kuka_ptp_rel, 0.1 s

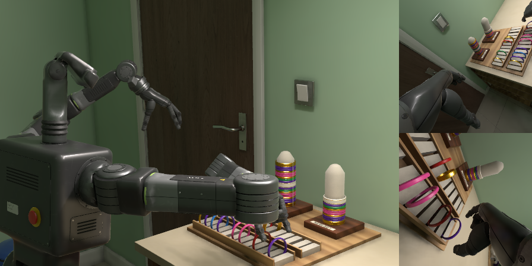R joints 102 72 -100 129 -138 98 -123, 429 -403 95, -12 -53 -84, 97 -22 0, 52, tips 15 1 124, 15 92 126, 6 43 75, -10 40 66, -21 39 59. L joints 106 39 -66 84 92 -83 4, 565 154 295, 0 0 -100, -73 68 0, 96, tips 15 12 123, 21 -106 124, 4 -106 125, -13 -107 122, -28 -104 102. Torso joints 213. Base. Camera -743 -1186 691, 73 65 -22, 66 -75 -3

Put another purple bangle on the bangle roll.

R: PTP_REL {A1 -1.55, A2 -0.14, A3 -0.86, A4 -0.25, A5 -1.65, A6 -1.04, A7 1.15}
R: GRIP(51.8)
